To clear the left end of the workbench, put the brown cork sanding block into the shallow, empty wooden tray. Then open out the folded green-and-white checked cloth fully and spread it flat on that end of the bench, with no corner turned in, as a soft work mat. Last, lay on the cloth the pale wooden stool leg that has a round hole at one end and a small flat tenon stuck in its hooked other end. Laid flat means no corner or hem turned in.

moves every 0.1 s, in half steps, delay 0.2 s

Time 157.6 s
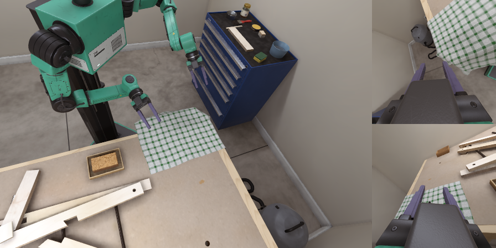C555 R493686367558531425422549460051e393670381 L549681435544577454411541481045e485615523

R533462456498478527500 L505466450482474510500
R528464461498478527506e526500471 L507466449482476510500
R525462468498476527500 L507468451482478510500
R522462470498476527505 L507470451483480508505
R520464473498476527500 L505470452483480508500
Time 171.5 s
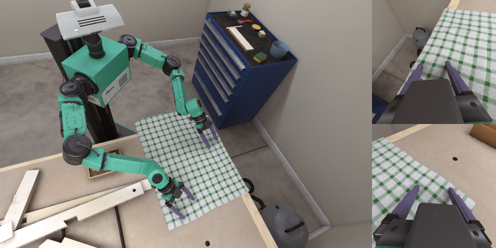C555 R536723285565566462450500413077e426668325 L570723367556566450433500426059e504680464

R519502447497500497500 L520506446497498495500
R519502447497500495500 L520506446497498495500
R516502453 L516506453497498497500
R512502464497498497500 L510506465
R508502480e529498520 L506506480500498498500
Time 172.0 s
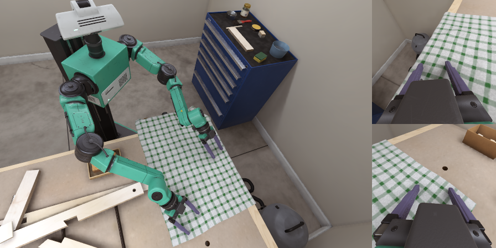C555 R541723271568562462451500413077e436669329 L575723354559562448434500425059e497679445

R503502493e517496511 L503506493
L500506500
hold
hold
hold
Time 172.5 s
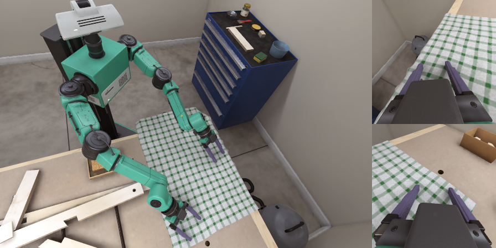C555 R542723268569561462452500412077e440669331 L576722351560561448435500424059e493678438

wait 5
R498490502 L498494502
R498474502 L497480505
R498446502 L496452511
R489422507 L494430526500500502500
R468412511498494500500 L490428554503502503500
R445418513498488502500 L488436574505502505500e542472587
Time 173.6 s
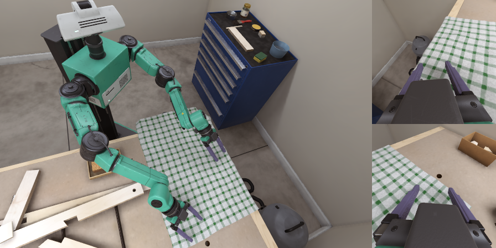C555 R542714268569562462452500412077e436664329 L577715352559562449435500424059e498676445

R423444514501480504500 L488452589506502507500
R407472515501476506500 L489464595506502507500
R399486515501474506500 L489470597506502507500
R397492517501472506500 L489470597506502509500
R397494517501472506500 L489470597506502509500
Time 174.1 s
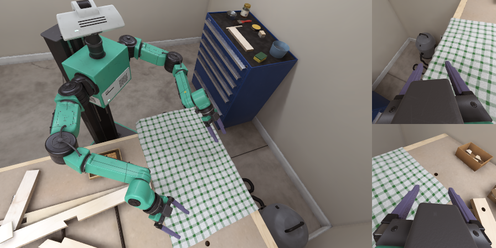C555 R522701270572564474467498406077e412659321 L574702375556567451434501425059e507671470

R397492517501472506500 L492470598506502509500
R397492517501472506500 L492470598508502508500e492474572
R397494517501472506500 L489470597508502508500
R395494518501472506500 L490472591506502507500
R395492516501472506500 L491476578506502507500
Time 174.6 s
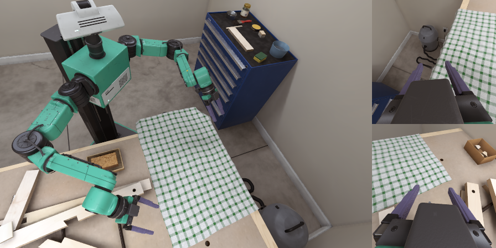C555 R495699274573567492491497400077e390662323 L571694400550573455432501426059e505666491

R395492516501472506500 L495484557
R397494515501474506500 L496490536503500503500
R397494515501474506500e465516518 L498496519e497498503
R395494516501472506503e473518515 Le498496498
R394494514501472506500
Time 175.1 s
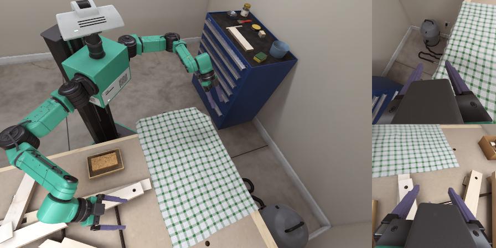C555 R467697278570571509515498401077e376665328 L570690413547576456432501427059e502664500

R394494514501472506500
R395496516499472506500
R401504515501474506500
R423526512501480504500
R448548508501486504500
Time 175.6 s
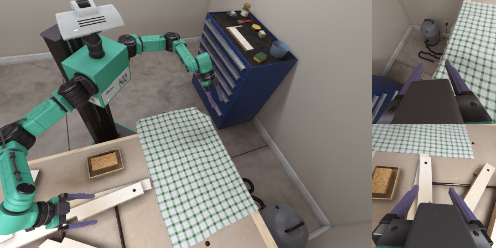C555 R440697281563574525539499408080e370667332 L570690413547577456432501427059e502664500

R475548506
R491532504 L500498502
R497514503
hold
hold
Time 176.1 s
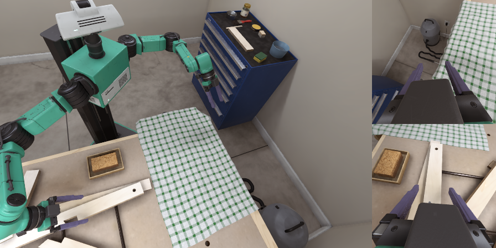C555 R433706282560574530544500410080e369668333 L570690413547577457432501427059e502664500

R498498502
hold
R501498504
L501500506
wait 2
L498498502
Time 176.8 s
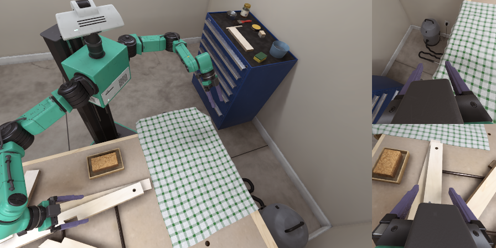C555 R433707282560575530544500410080e369668333 L571690413547577457432501427059e502664500

hold
R498502502
R499512504
R499524504
R497534505e498510502
R497536505
R499530504
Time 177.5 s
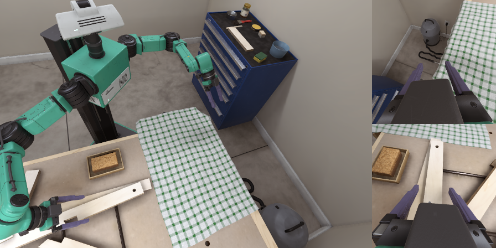C555 R433710283560575530544500410080e368669334 L571690413547577456432501427059e502664500

R499520504
hold
hold
hold
R498498500500500500460
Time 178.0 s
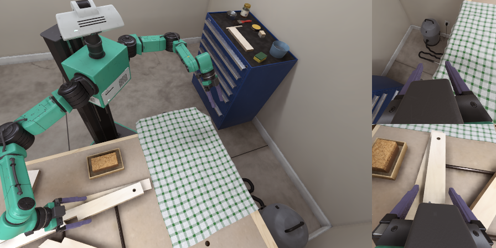C555 R433716283560575530544500410080e368670334 L571690413547577456432501427059e502664500

hold
hold
hold
hold
hold
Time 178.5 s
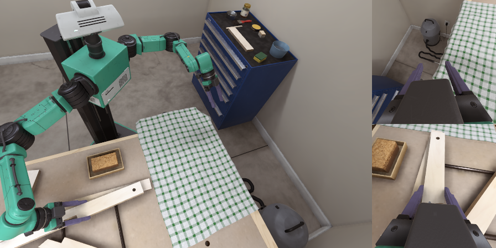C555 R433717283560575530544500410053e368670334 L571690413547577457432501427059e502664500

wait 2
R499486504
R499476504
R498468502
R498464502
R498462502
R499460504
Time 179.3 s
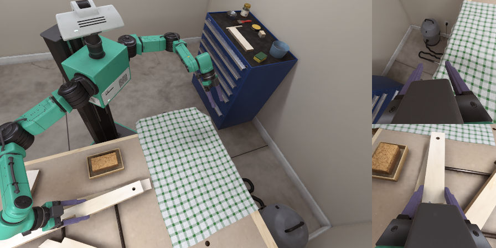C555 R433711283560575530544500410053e368669334 L571690413547577457432501427059e502664500

R501446504
R510434508500502498500
R542448521500510498500
R576470534500520498500
R592490543500524500500e492510508
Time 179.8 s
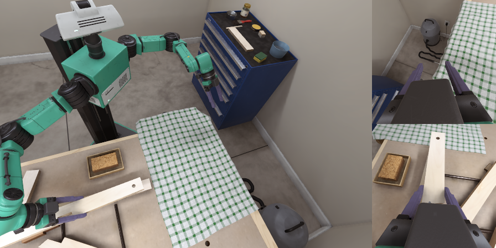C555 R437699284561575527541500409053e368668334 L570690413547577457432501427059e502664500

R596500544500526500500
R598504543500526498500
R598506543500524498500
R596506544500524498500
R596506544500526498500
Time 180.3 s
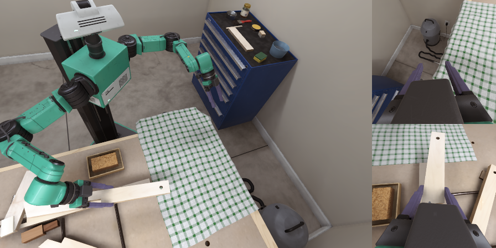C555 R463699295566575510517499401053e366669335 L571690413547577457432501427059e502664500

R596506544500526498500
R599506545500524498500
R599506545500524498500
R596506544500524498500
R596506544500524498500
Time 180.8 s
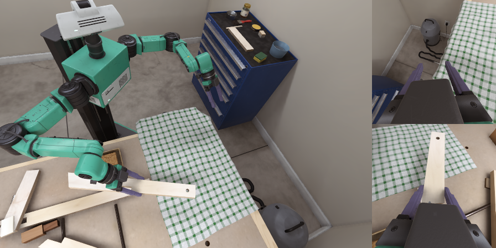C555 R486701304567574495494499400053e373665330 L571690413547577457432501427059e502664500

R597506546500524498500
R597506546500524498500
R596506544500526498500e612486487
R594506544500526498500e616484496
R594504542500524498500
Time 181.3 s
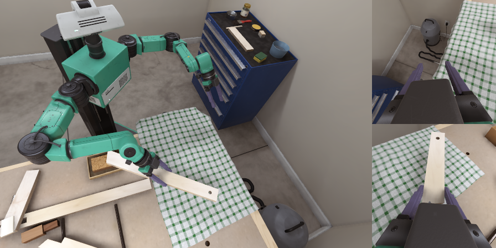C555 R515704316563574477466500406053e403661321 L571690413547577457432501427059e502664500

R594506542500524498500
R594506542498524498500
R585514540498524498500
R572524535500520498500
R544538521500512498500
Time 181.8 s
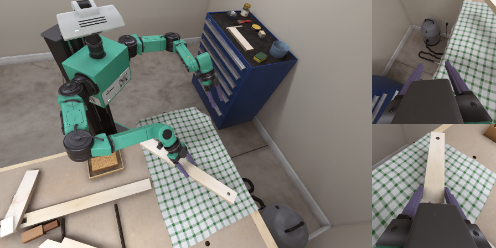C555 R540708327556573462444499417053e435660328 L571690414547577457432501427059e502664500

R518548508e529518520
R502550500e512520509
R497542497e508518506
R496530499e505514505
R496516501500500500525e505506503
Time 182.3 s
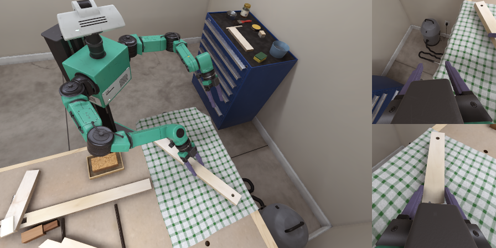C555 R547720330555573459440500420053e443665333 L571690414547577456432501427059e502663500

hold
hold
hold
hold
hold
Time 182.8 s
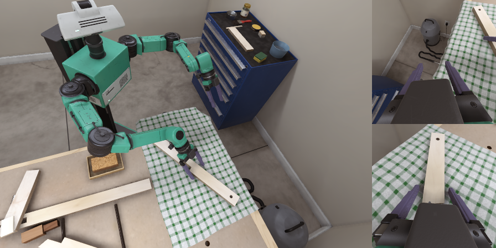C555 R547722330555573459440500420078e443666334 L571690414547577456432501427059e502664500

hold
R498500500
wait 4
R496498499
hold
hold
hold
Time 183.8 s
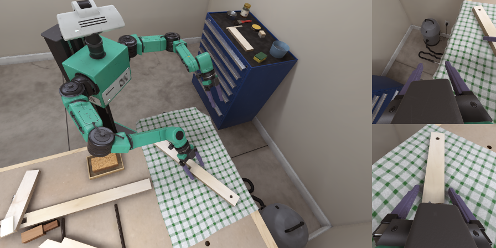C555 R547722330555573459440500420078e443666333 L571690414547577456432500427059e502664500

R498486500
R498468500
R491444506
R485422516
R470416531
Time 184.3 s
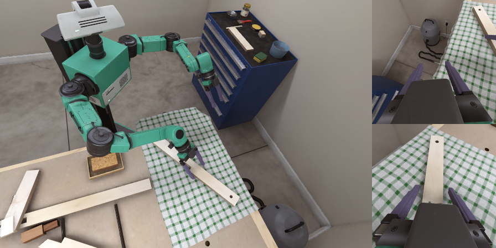C555 R546716330555573459440500420078e442664333 L571690414547577456432500427059e502664500

R459418544e486460493
R450422552e487460495
R447426557e489468496
R449432555
R454440550
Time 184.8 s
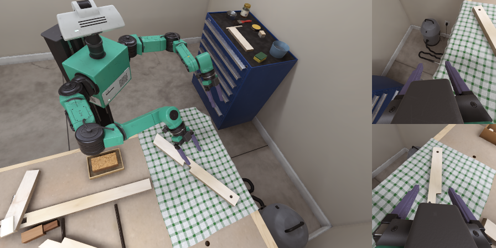C555 R536695342555572459440500420078e438655330 L571690414547577456432500427059e502664500

R465458537
R479472523
R488486511
hold
hold
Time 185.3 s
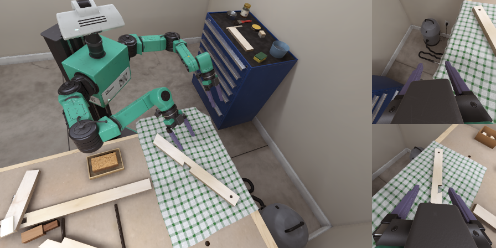C555 R528685350555573459440500420078e436651330 L571690414547577456432500427059e502664500

hold
hold
hold
hold
hold
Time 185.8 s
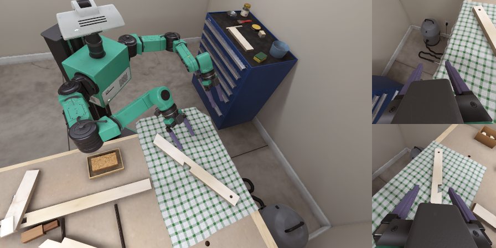C555 R528685350555573459440500420078e436651330 L571690414547577456432501427059e502664500

hold
hold
hold
hold
hold
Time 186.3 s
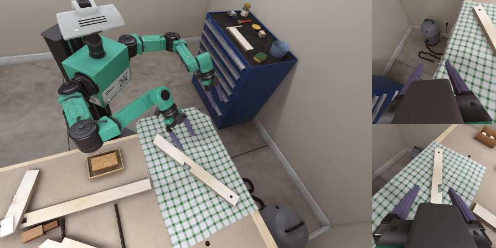C555 R528685350555573459440500420078e436651330 L571690414547577456432501427059e502664500

done
